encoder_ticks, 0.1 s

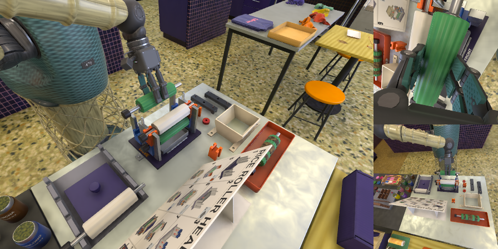R joints 130 32 65 129 -87 -74 15, 592 -39 1047, 39 -9 -92, -90 20 -40, 45. Torso joints 582. Base. Camera 914 -417 1432, -32 60 -73, 86 51 5
3531,2410,2788,3519,1053,1206,2222,45,582,0,0,2048

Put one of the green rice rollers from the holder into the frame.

3519,2400,2769,3533,1007,1223,2256,35,582,0,0,2048
